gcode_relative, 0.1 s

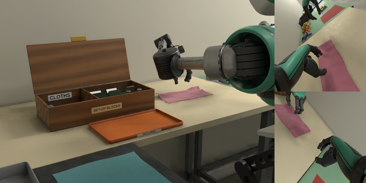R 525 -279 128, 0 0 -100, 94 34 0, 30, tips 15 25 124, 24 70 126, 6 69 125, -10 40 66, -21 39 59. L 609 9 80, 0 -2 -100, -7 100 -2, 53, tips 15 -13 124, 24 -81 125, 6 -81 125, -10 -40 66, -22 -39 59. Base. Camera -514 946 434, 82 -50 -27, -52 -85 -1

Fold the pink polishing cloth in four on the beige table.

T1 G91 G1 X0.0 Y0.0 Z0.0 A0.0 B0.0 C0.0 S29.8
T2 G91 G1 X-1.2 Y-3.1 Z-6.4 A0.0 B0.0 C-1.2 S53.6
